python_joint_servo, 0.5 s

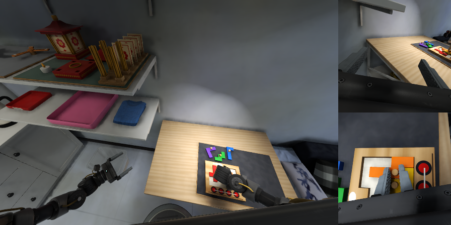R joints -3 38 -44 97 0 -97 -41, 285 -429 55, -3 -61 -79, -100 6 0, 19. L joints 15 47 -75 77 26 38 -137, 440 232 158, 58 -81 -7, -82 -58 -3, 110. Torso joints 946. Base. Camera 130 -8 883, 69 -7 -72, -10 -100 0
right.servo_j([-0.053, 0.668, -0.772, 1.699, -0.007, -1.686, -0.715])
right.gripper.move(0.019)
left.servo_j([0.258, 0.813, -1.311, 1.345, 0.448, 0.665, -2.384])
left.gripper.move(0.110)
torso.move(0.946)
base.move(0.000, 0.000, 0.000)

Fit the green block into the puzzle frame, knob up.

right.servo_j([0.039, 0.529, -0.529, 1.675, -0.001, -1.828, -0.912])
right.gripper.move(0.032)
left.servo_j([0.260, 0.812, -1.311, 1.342, 0.446, 0.665, -2.383])
